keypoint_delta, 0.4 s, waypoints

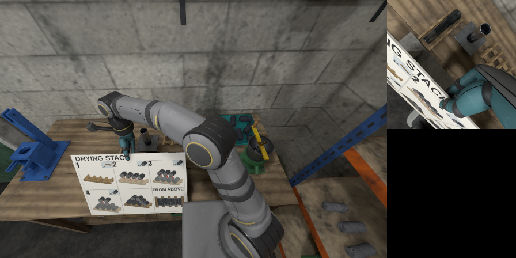R -241 500 283, 4 72 -69, -4 69 72, 0, tips 14 32 104, 18 42 105, 4 42 105. Base. Head -3 50. Camera 761, 0 77 64, 100 0 0

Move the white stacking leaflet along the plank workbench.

R497512500500498499500498499t503528486i497481490m501490494 B500500500 E500500
